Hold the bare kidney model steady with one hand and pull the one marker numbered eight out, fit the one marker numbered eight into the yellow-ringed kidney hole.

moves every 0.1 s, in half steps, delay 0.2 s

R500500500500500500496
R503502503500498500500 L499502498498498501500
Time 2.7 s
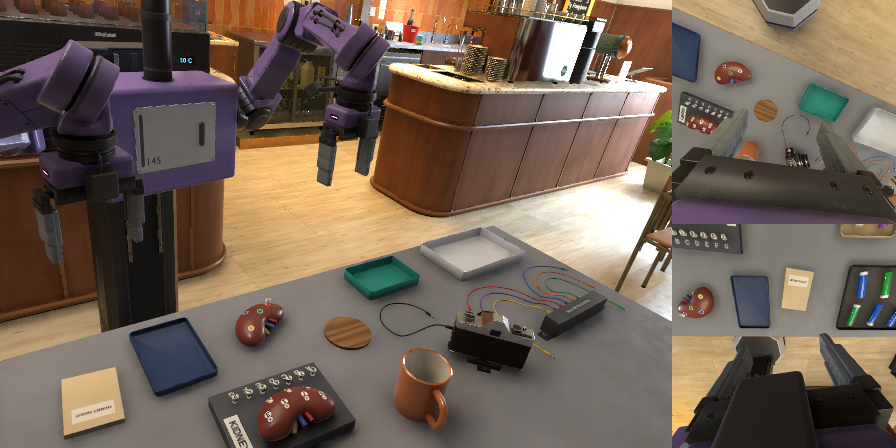C527 R433590385500600500432500427094e357568401 L517578449500600500568500573094e486522527

R507504505500494500497 L496506498498496504500
R515508511499488498500 L492514496499488508500
R522514518499480496496 L488522495499482514500
R530520524498472494500 L482532491497474521500
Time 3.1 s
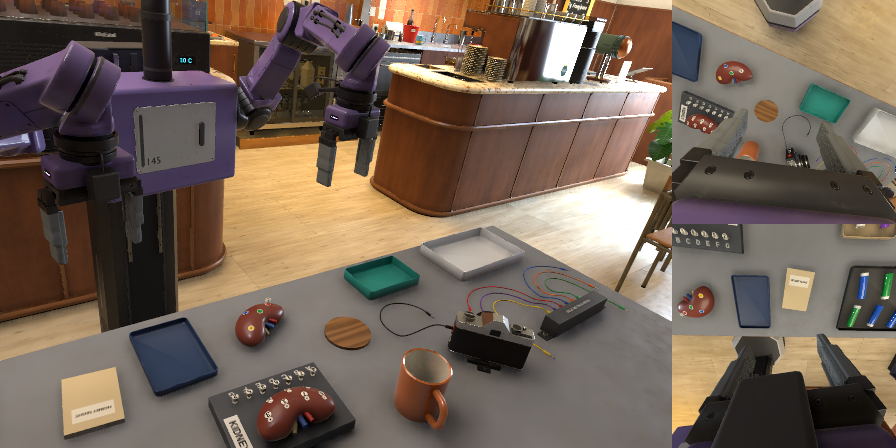C527 R433590385500600500433500426087e357568401 L516578449499600499567501574094e486522527

R538524528498466494497 L478538489496470527500
R542526533496462493500 L476544489496466529500
R546526534496460493496 L474546487496464529500
R546528534496458493500 L476544486496462529500
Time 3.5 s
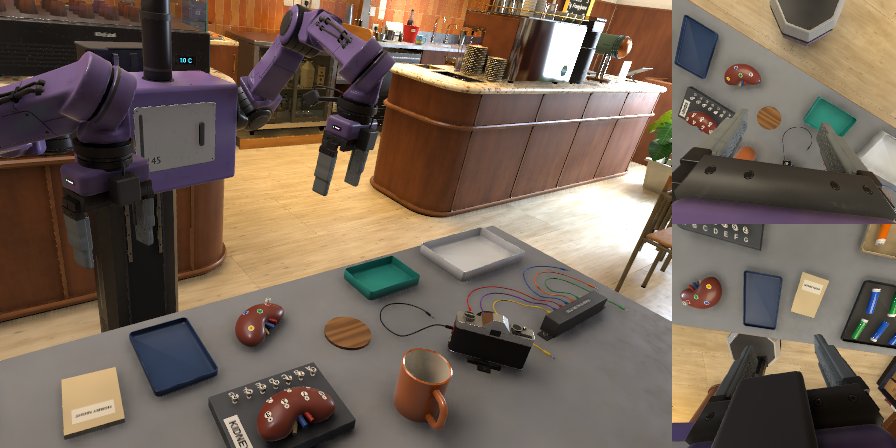C527 R438593389503600499445501416080e359570400 L513583447487599497555510583094e488524527

R546528534496458493496 L474544487494462531500
R545528536498460491500 L476544486494462531500
R545528536498460491497 L476544486494464531500
R546528537498460491500 L476544483494464531500
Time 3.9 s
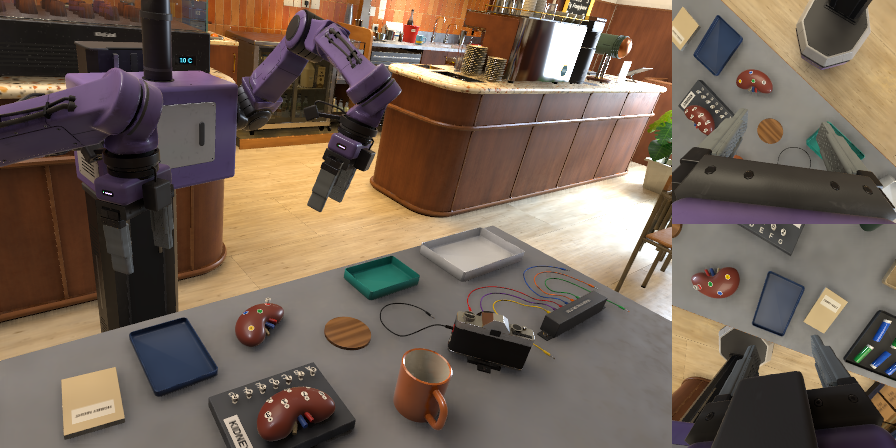C527 R445597394507600498464501407072e363572399 L510590445474596491537518591094e492526527

R546530537496458493496 L475544485494464531500
R546528534496460493500 L476542483494462531500
R546528537496460493497 L477542485496462529500
R545526536496460493500 L479542484496462529500
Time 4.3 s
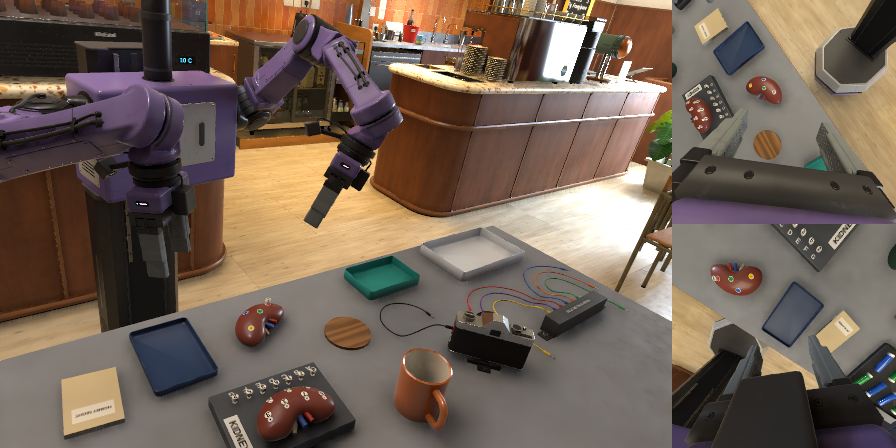C527 R452602400511599499486500401065e367575399 L506597443461590482514526596094e496528528

R546528537498458491496 L479542484496462529500
R545528536498458491500 L479542484494464531500
R545528536498460491496 L479542484494464531500
R545528536496460493500 L479542484494464531500
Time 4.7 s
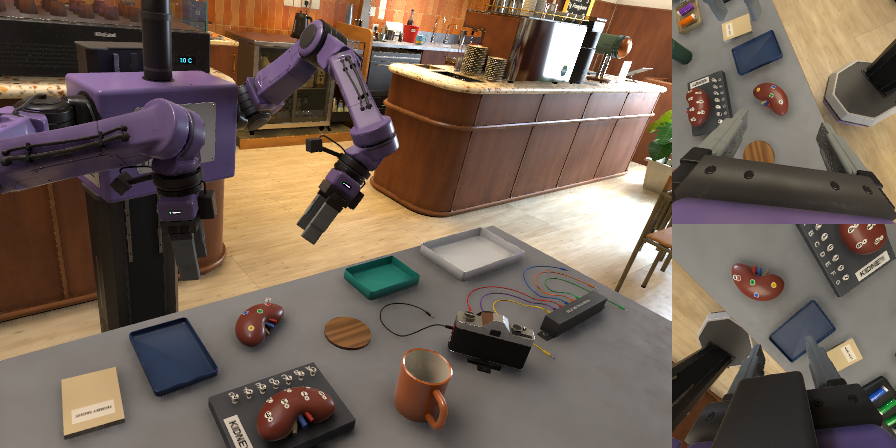C527 R460607406515599500509498400058e371577399 L502604440451582470488528595094e499530530

R546528537496460493497 L480542485494462531500
R546528537496460493500 L480542485496462529500
R546528537496460493496 L482540484496462529500
R545528536496458493500 L482542484496462529500
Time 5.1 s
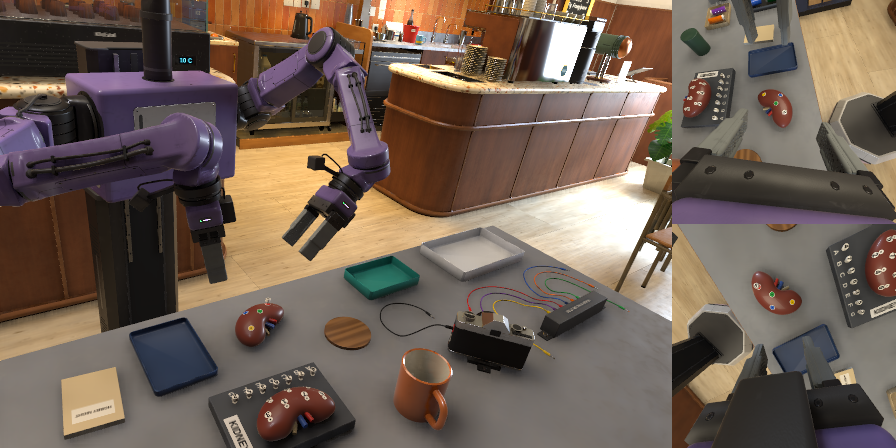C527 R468612412520598503535496406051e377580399 L498612437445570455461526588094e504534532

R543528537498458491497 L482542484494462531500
R543528537498460491500 L482542484494464531500
R543528537498460491496 L482542484494464531500
R545528536496460493500e536522509 L483540483494462531500
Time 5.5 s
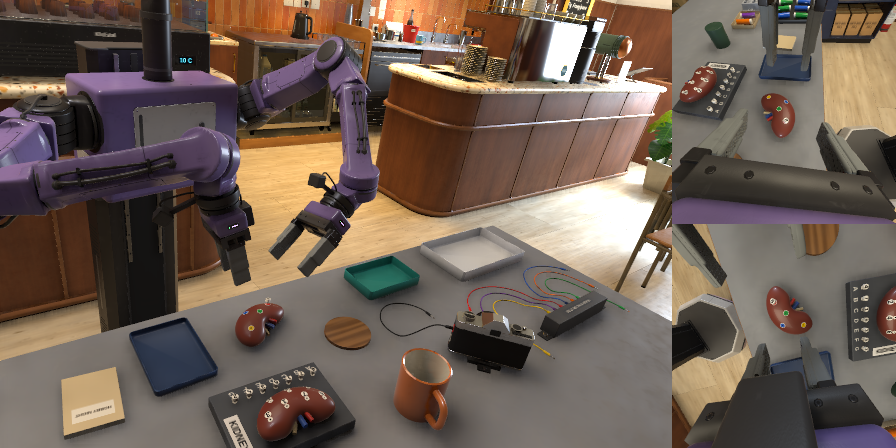C527 R476617418523597506555492417044e382582400 L495619434445560441439520577094e509538534

R545528536496460493500 L485540484494462531500
R542526535498462494500 L486540486496464529500
R539524532498464494500 L487536487496468527500
R530520527498470494500 L491530489497474521500
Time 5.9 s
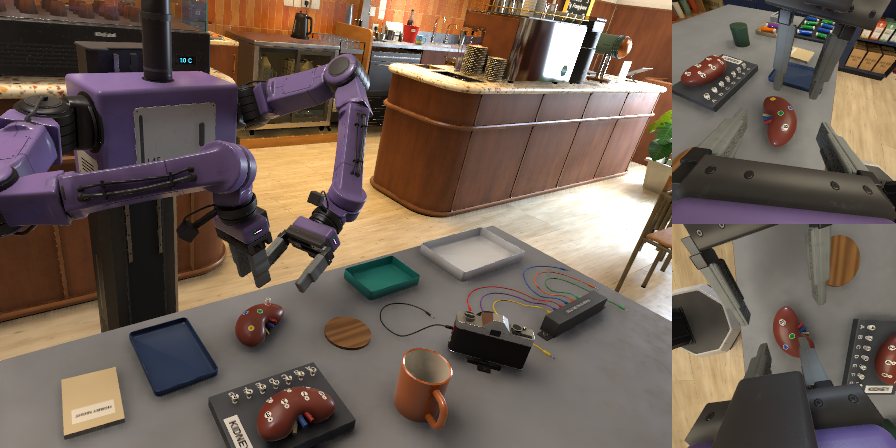C527 R483621424525596510572489432040e388585401 L492626431449548429422509562094e516547537

R521514519499478496500 L494522492499480514500
R512508511 L497514497499488508500
L497506500
R503502503
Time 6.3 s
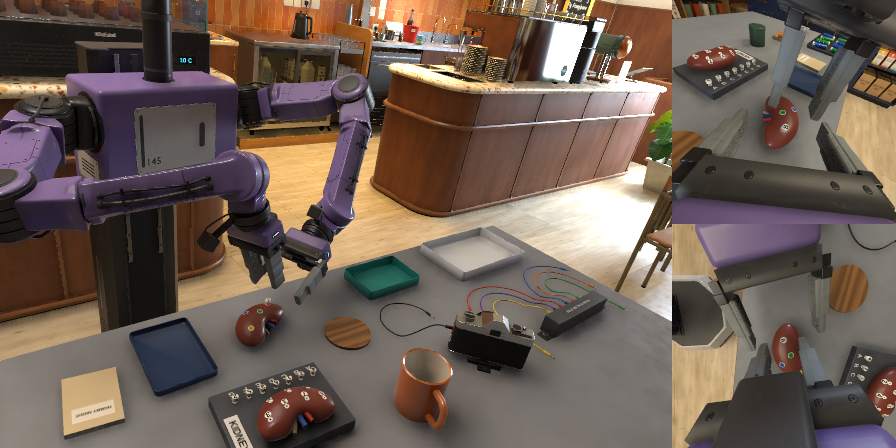C527 R488625428525596513582486445040e393587403 L491631429455542421413501550094e522558541

hold
hold
hold
L498504494500500500494
L494508489500500500492
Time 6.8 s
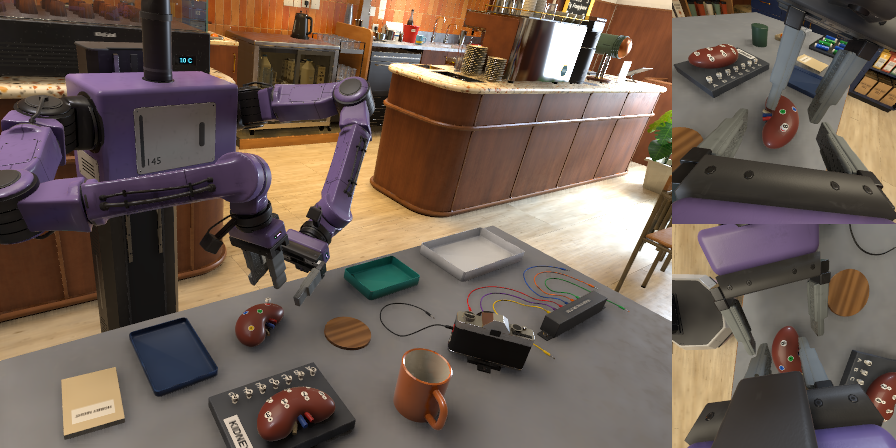C527 R488625429525596514583486446040e394587403 L490631429456541420413500548094e523560542

L489518480
L484526474498500501500
L483534470
L483536470
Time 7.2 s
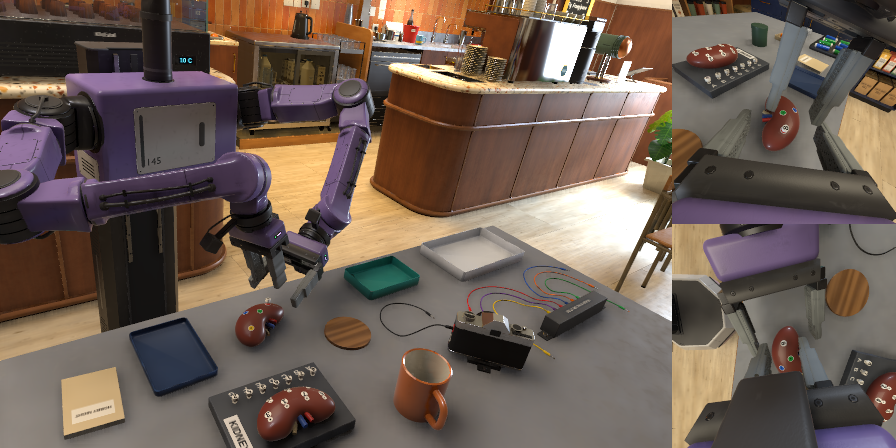C527 R488625429525596514583486446040e394587403 L490632428456541420413500549086e522562540

L487534475
L488528482
L494520489
L495514494
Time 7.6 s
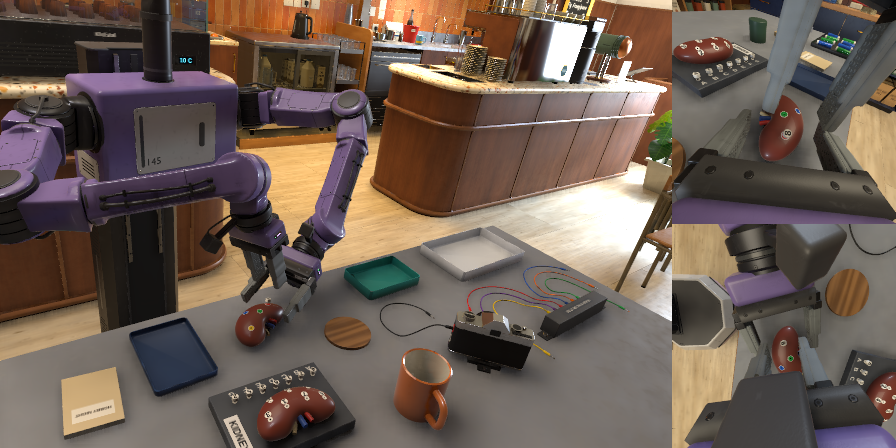C527 R488625429525596514583486446040e394587403 L487637424455540420413500549086e522568535

hold
L499504498
hold
L500500500500500500496
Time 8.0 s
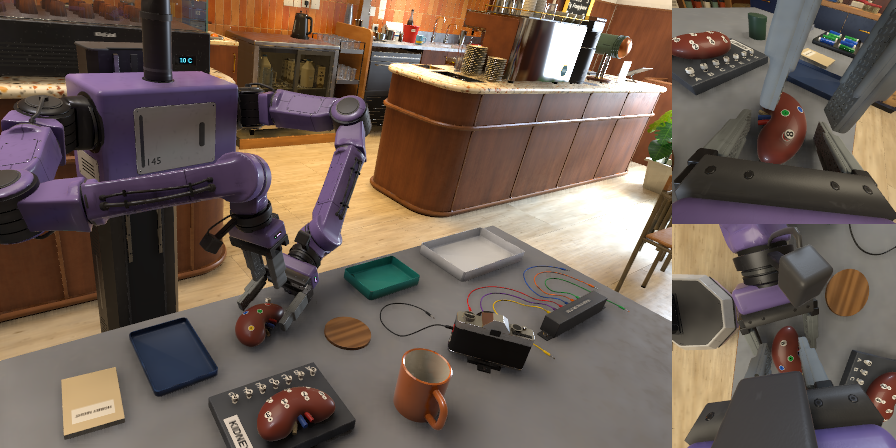C527 R488625429525596514583486446040e394587403 L486641422455540420413500549086e522570533

hold
hold
hold
L500500500500500500496
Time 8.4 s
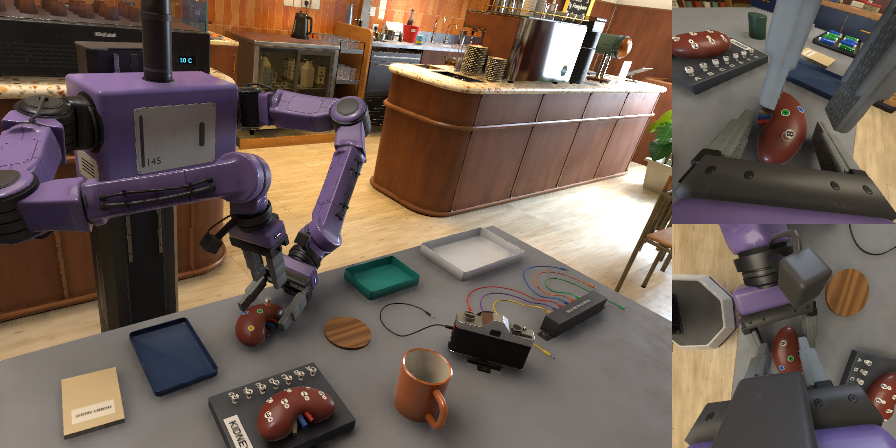C527 R488625429525596514583486446040e394587403 L486641421456540420413500548082e522571533

hold
L500500500500500500460
L500500500500500500460
L500500500500500500490
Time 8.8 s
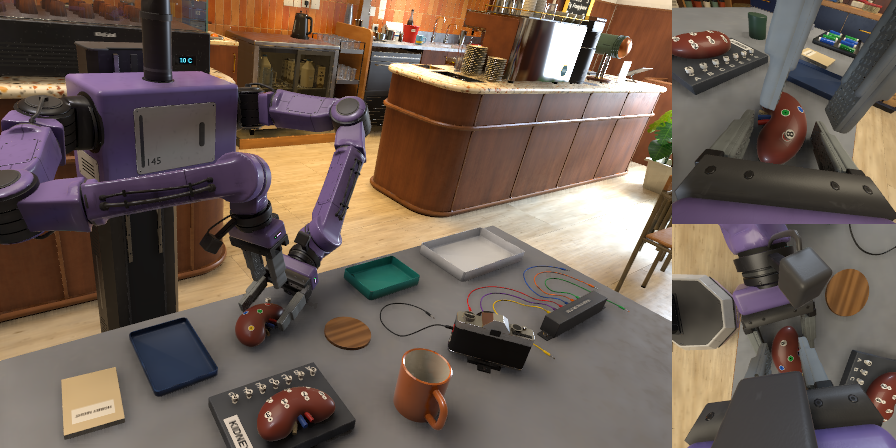C527 R488625429525596514583486446040e394587403 L486641421456540420413500549078e522571533

L500500500500500500490
L500500500499500498490
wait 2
L500500500500500500500
hold
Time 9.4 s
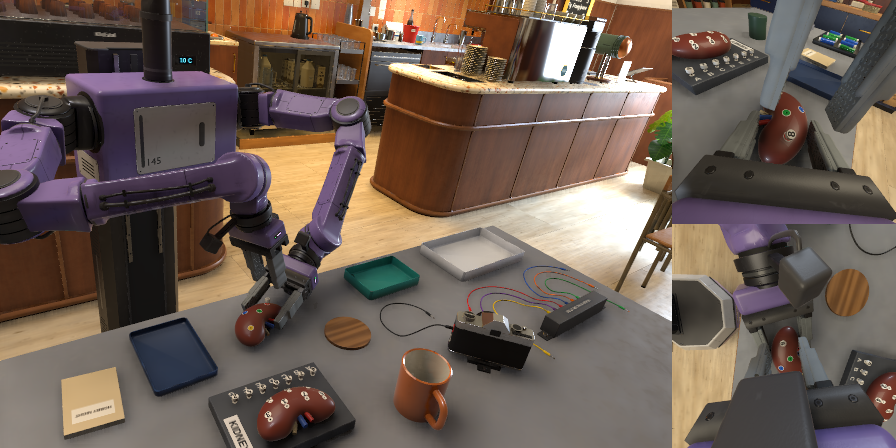C527 R488625429525596514583486446040e394587403 L486641421456540420413500548065e522571533

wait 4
R500504500499500498478 L500502500
R501510502 L500504500
R503520503 L500506500
R505528506499498498500 L500508500
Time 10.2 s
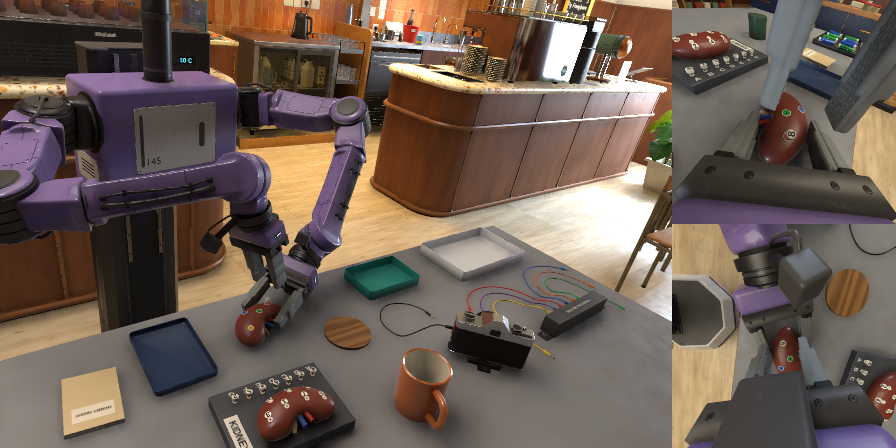C527 R488625429525596513583486446025e394587403 L486641421456540420413500548065e522571533

R504536507
R502538506
R501534502
R502528499
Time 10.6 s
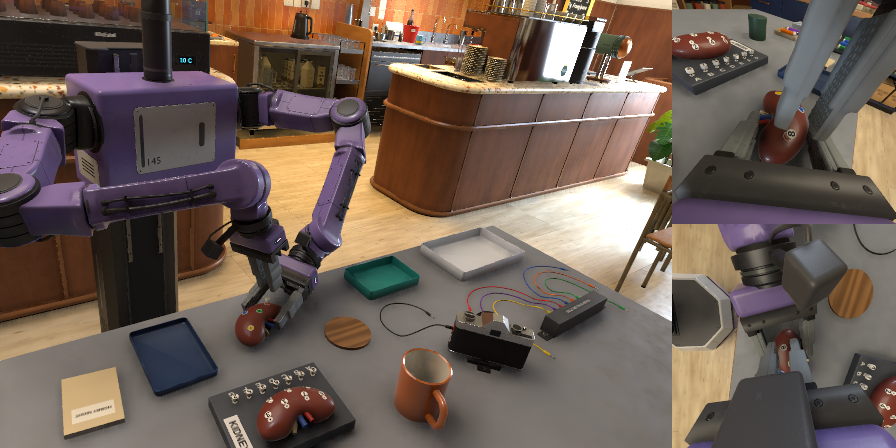C527 R489628430526596513583485446018e394589403 L486641421455539420413500549065e522571533

R502522496
R502516496
R501512494
hold
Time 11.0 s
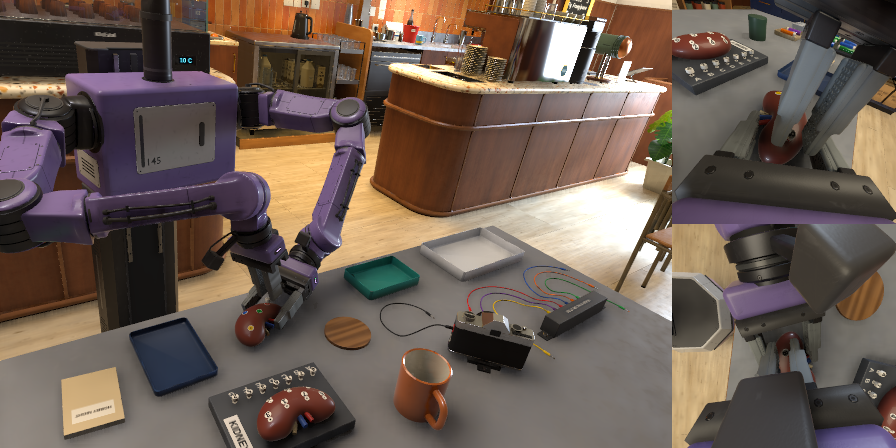C527 R489634430526596513583484446018e394591403 L486641421455539420413500549065e522572534

hold
hold
hold
R500502500500500500482
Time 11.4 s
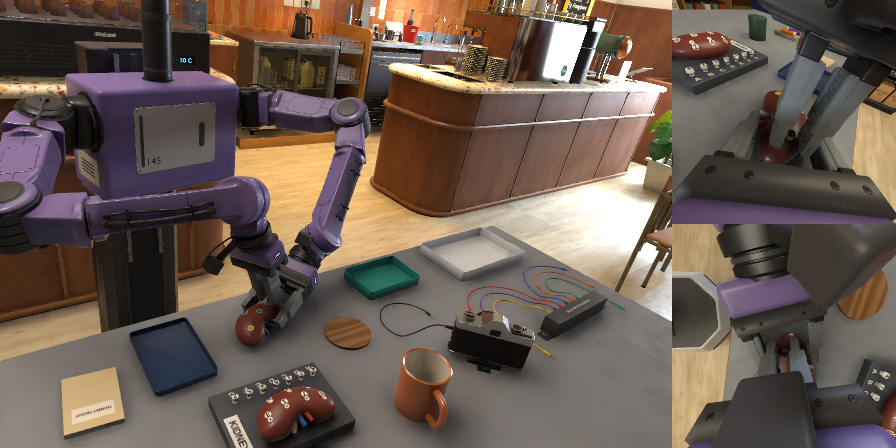C527 R489635429526596513583484446018e393592403 L486641421455539420413500549065e522572534

hold
hold
hold
hold
hold
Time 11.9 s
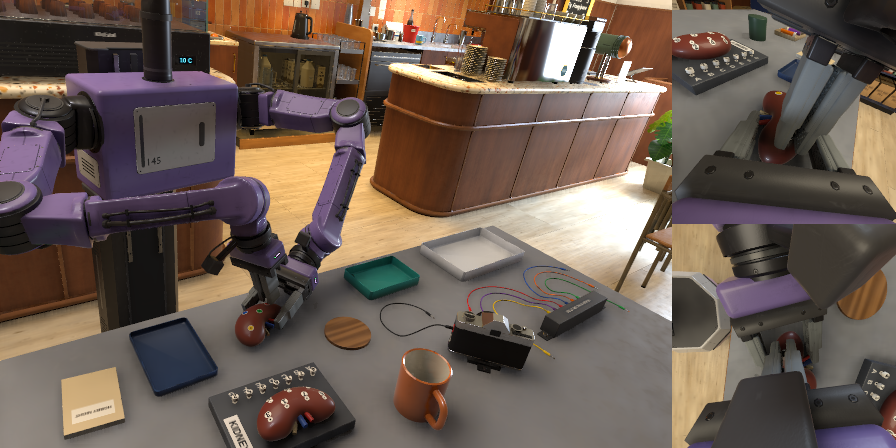C527 R489635429527596513583484446008e393592403 L486641421455539420413500548065e522572534

R500500500
R500496500
R500490503
R501484504
R501478507
R501474507
R500476503504500499500
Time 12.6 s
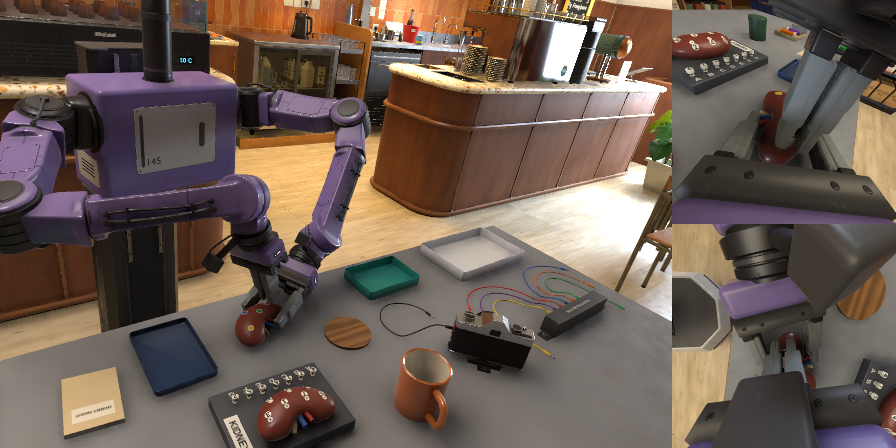C527 R489634430526596513583484446008e394592403 L486641421455539420413500548065e522572534

R499478496509502498500
R496480483517504499500
R493484469524506498500
R490488456532506497500
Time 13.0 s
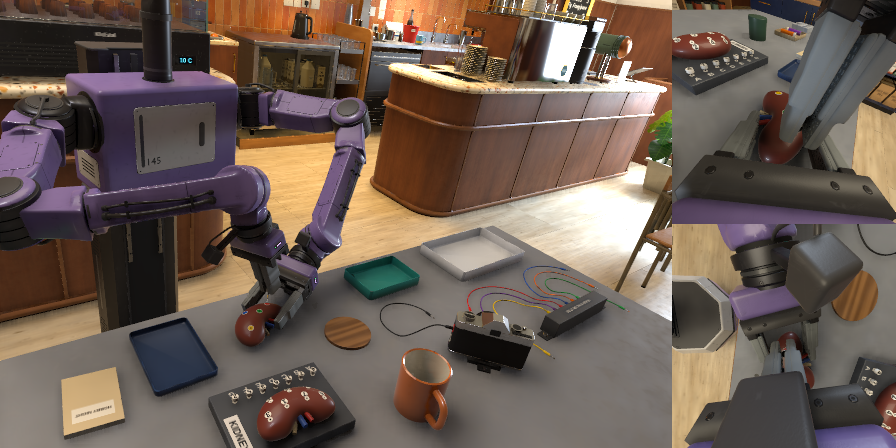C527 R489630430527595515583485446008e394590403 L486641421455539420413500548065e522572534

R489492449539508497500
R489494442542508497500
R490496441543508496500
R489500439543508496500
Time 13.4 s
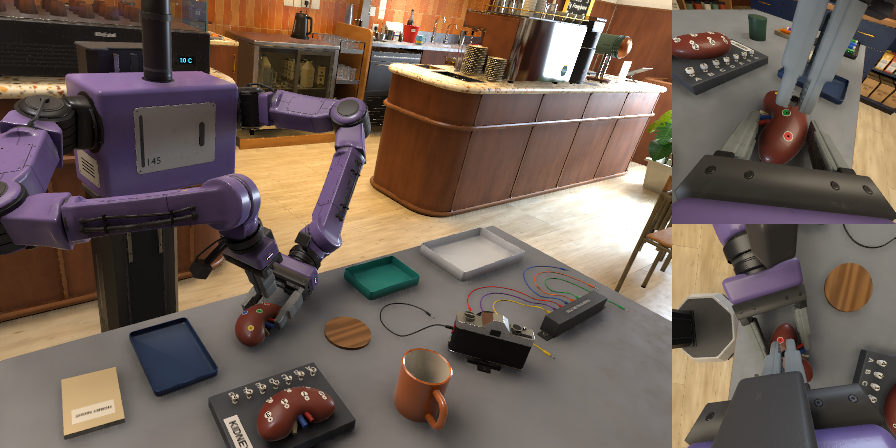C527 R488628424529591531580494441008e390592402 L486641421455539420413500548065e522572534

R489504442542510497500 L500506500
R490508446539510497500 L500504500
R490510454534508498500 L500502500
R493512467527506498500
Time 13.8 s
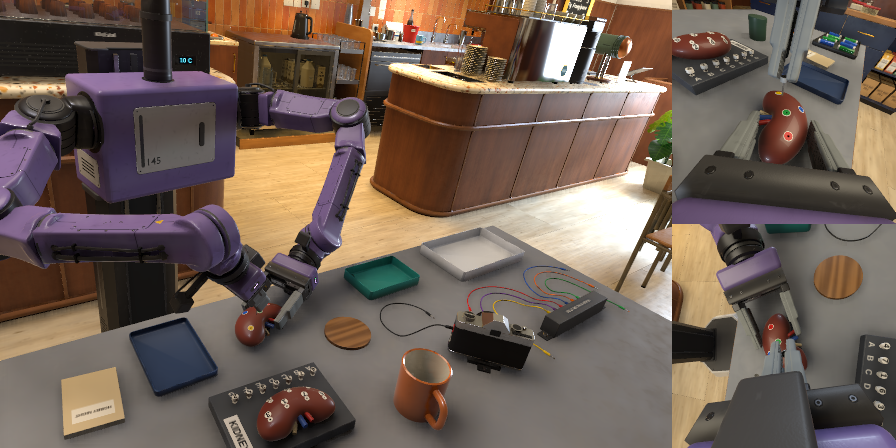C527 R486628414533580550577508437008e386595402 L486641421455539420413500548065e522572534

R495510478517504499500
R497508490510502500500
R499508496
hold
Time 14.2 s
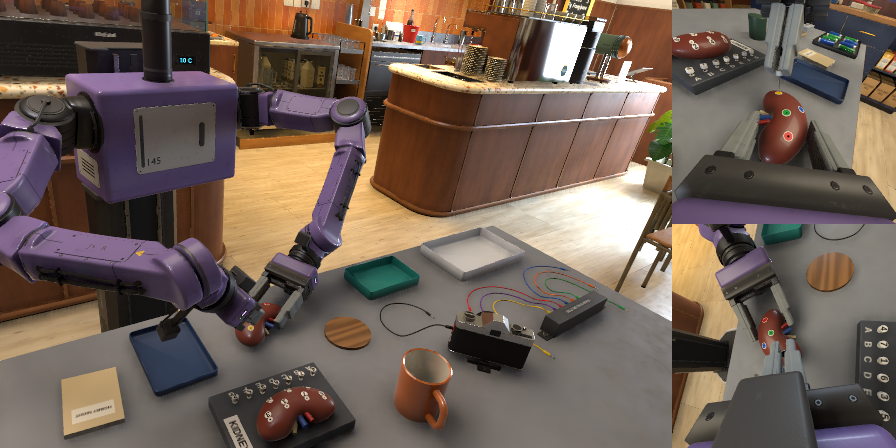C527 R484629409535572560575516436008e386598403 L486641421455540420413500548065e522571534

hold
hold
hold
hold
R498502501500500497500
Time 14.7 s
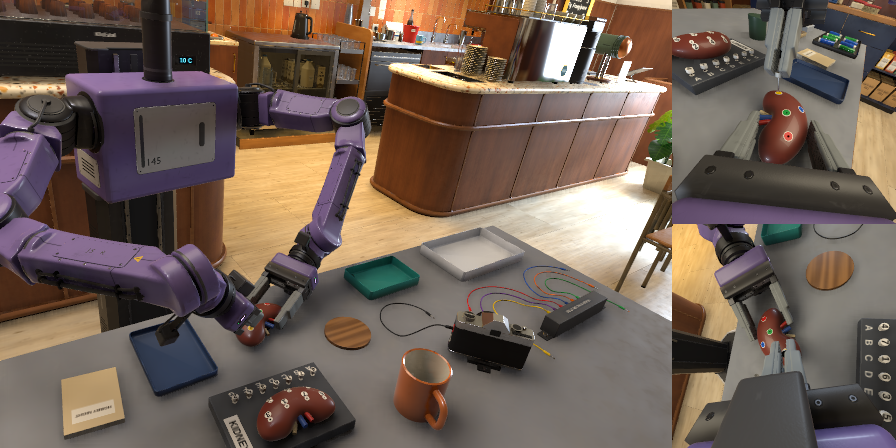C527 R484630408535571561575517436008e386598403 L486641421455540420413500548065e522571533

R498504501
R498506501
R500506503
R500506503
R500508503
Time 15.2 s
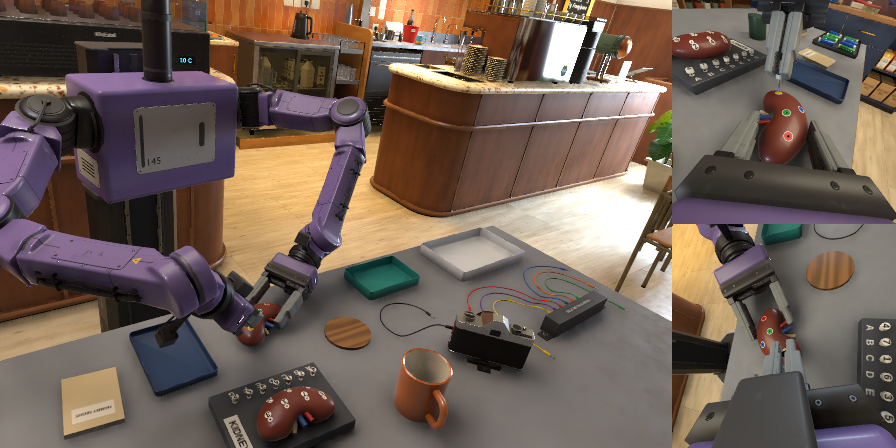C527 R484631408536570561575516436008e385599403 L486641421455540420413500548065e522571533

R500512503
R501514504
R501516504
R501516504
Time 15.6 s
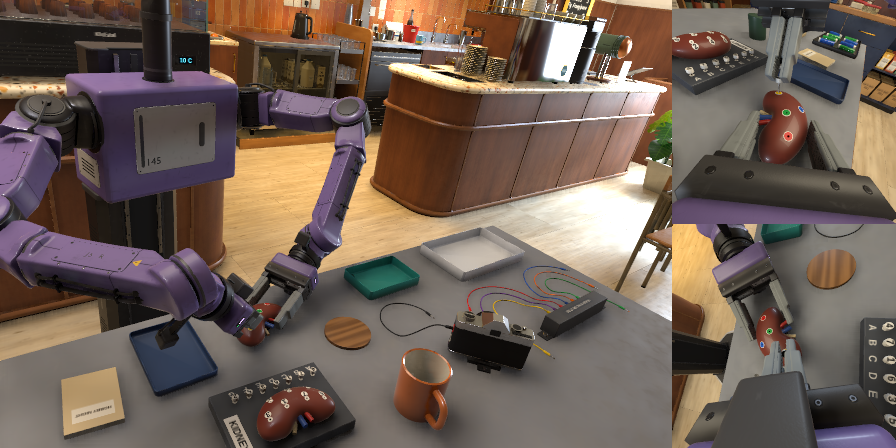C527 R484632409536570561575516436008e385599403 L486641421455540420413500549065e522571533

R501514504
R501514504
R500512503
hold
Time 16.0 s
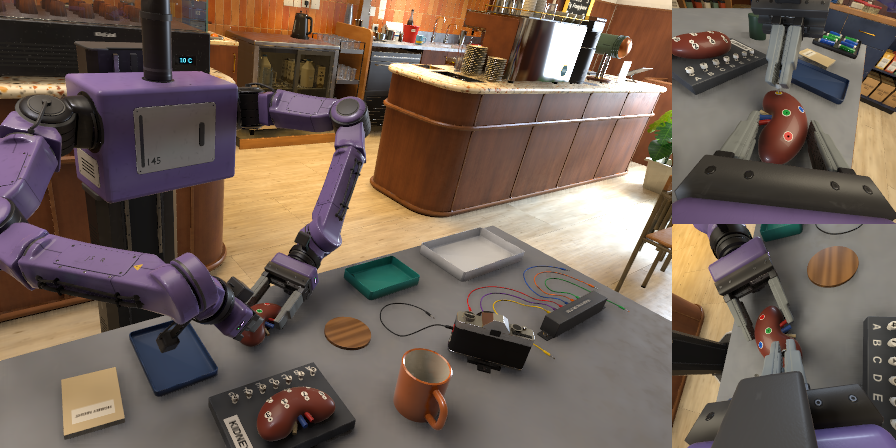C527 R484634410537570561575516436008e385600403 L486641421456540420412500548065e522571533

hold
R500504500 L500500500
R500502500
hold
R500502500500500500510
R500502500500500500508
hold
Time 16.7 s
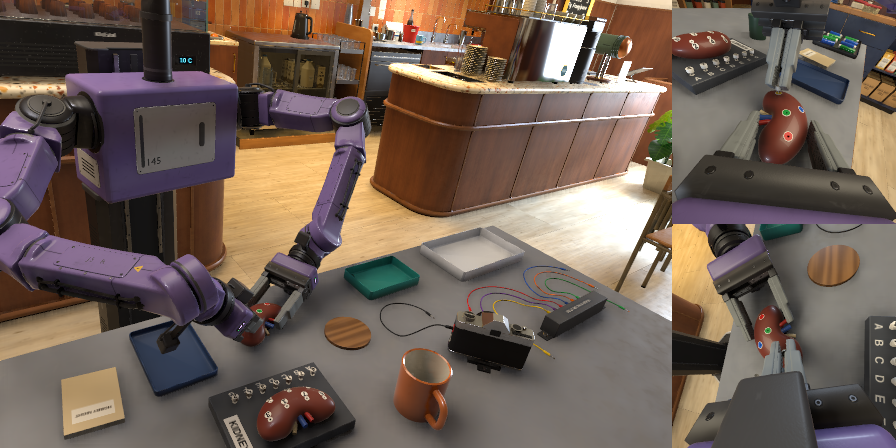C527 R484635410537570561576516436008e385601403 L486641421456540420412500548065e522571533

hold
R500498500 L500500500500500500522
R500496500
R500492497500500500508
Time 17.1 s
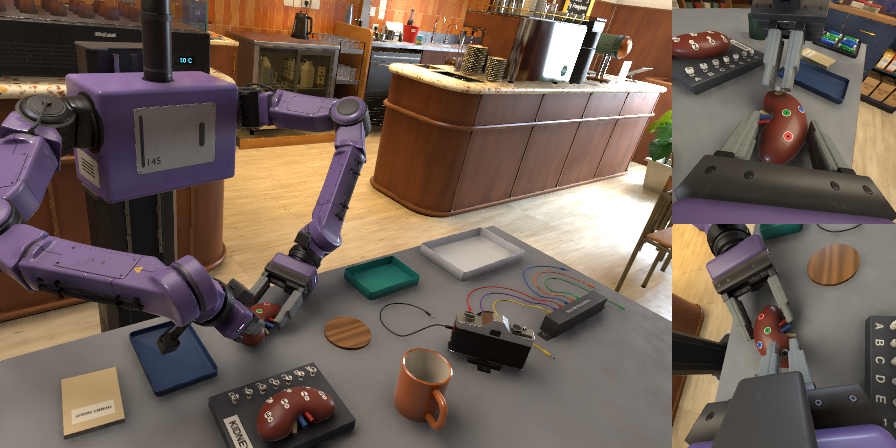C527 R484635410537570561576516436016e385601403 L486641421456540420413500548065e522571534

R499486496
R496476493500500500518
R492462491
R485448489500500500518
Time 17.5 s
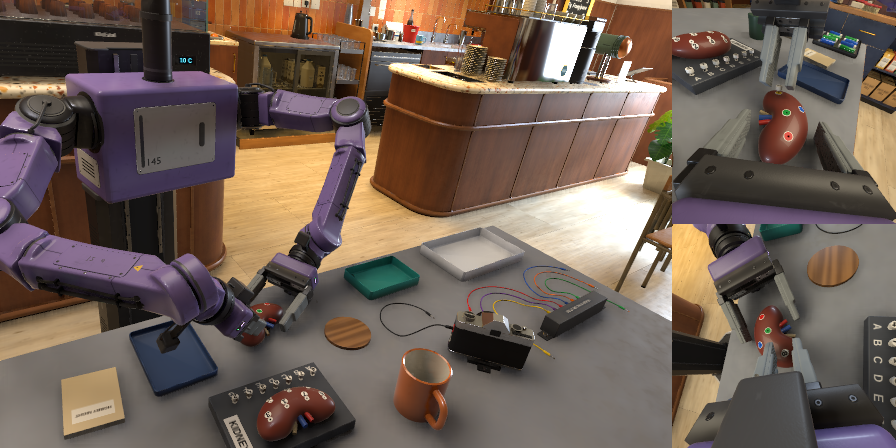C527 R484634409537570561576516436024e385600403 L486641421456540420413500548087e522571533

R477434485 L500496503
R470424483e480474491 L502490506
R468422483 L506480513
R469426484 L508470519
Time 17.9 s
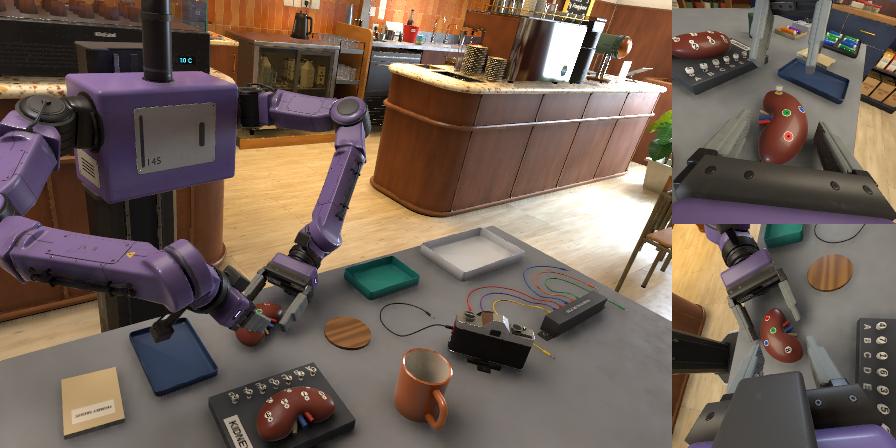C527 R482627408537570561575516436060e384597402 L486641421455540420413500549087e522571534

R474444487 L511458530
R482460491 L515446537
R492478496 L516436544
L517432549
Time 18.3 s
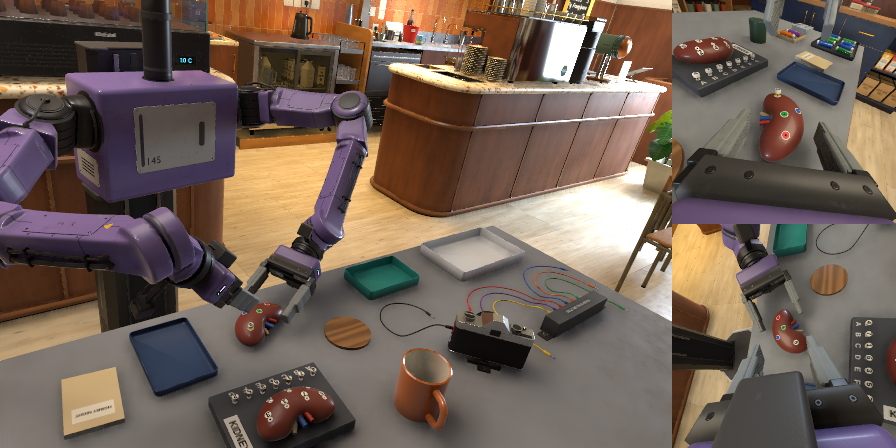C527 R477615405537570561575516436060e380593401 L487637424456540420412500548087e523567537

L515434547
R500498500 L513442541
L508454532
L506468523
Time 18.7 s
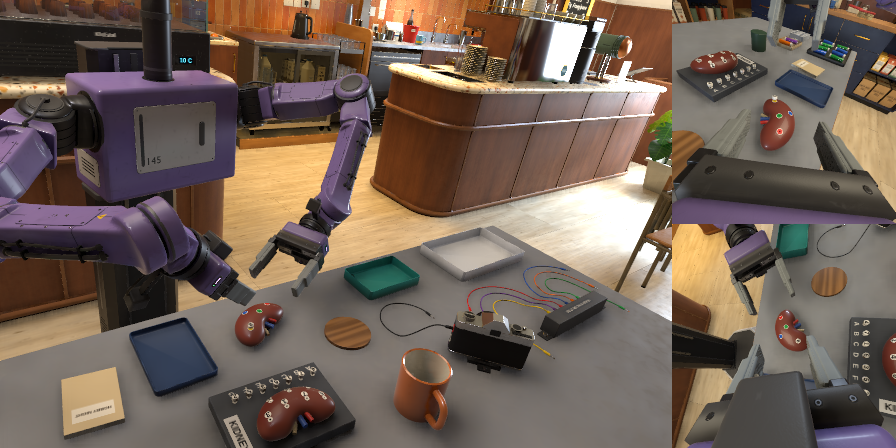C527 R476612404537570561575516436060e380591400 L490626432456540420412500548087e523558545

hold
L502492506
hold
hold
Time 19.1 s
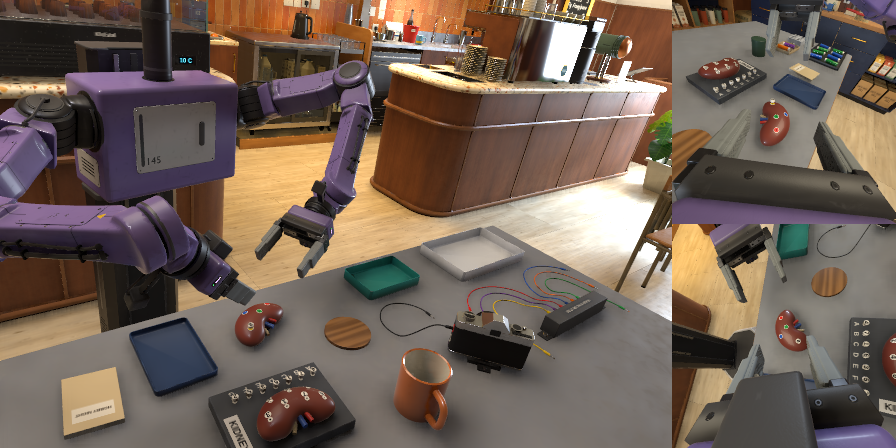C527 R476612404537570561575516436060e380591400 L491620436456540420412500548087e522552550

hold
hold
hold
hold
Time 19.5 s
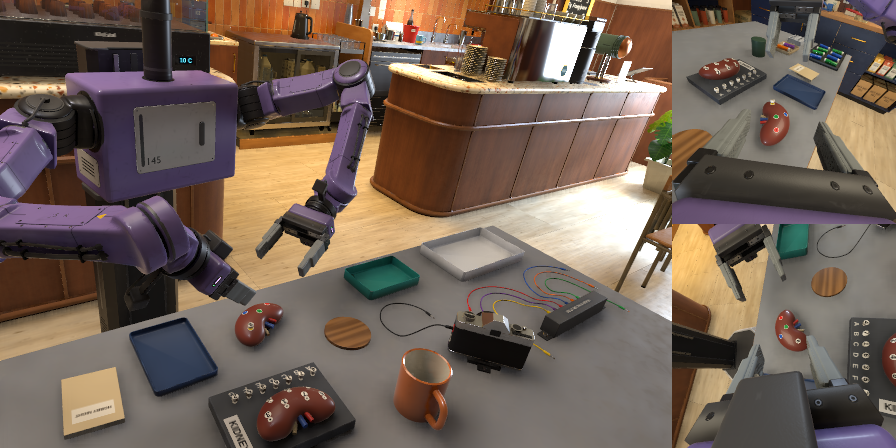C527 R476612404537570561575516436060e380591400 L491620436456540420413500548087e522551550

hold
hold
hold
hold
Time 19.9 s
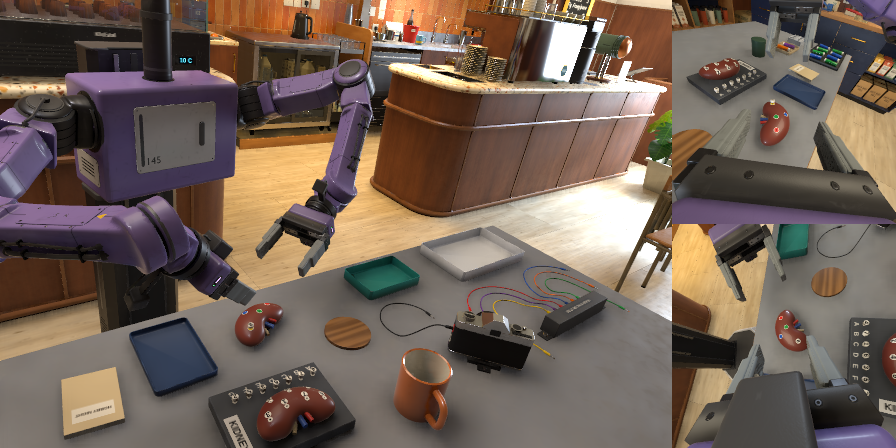C527 R476612404537570561575516436060e380591400 L491620436456540420413500548087e522551550

hold
hold
hold
hold
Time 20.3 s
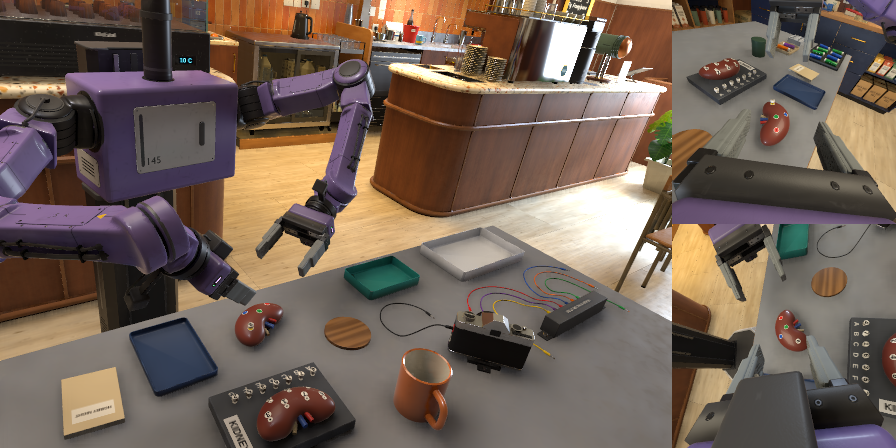C527 R476612404537570561575516436060e380591400 L491620436456540420413500548087e522551550

done
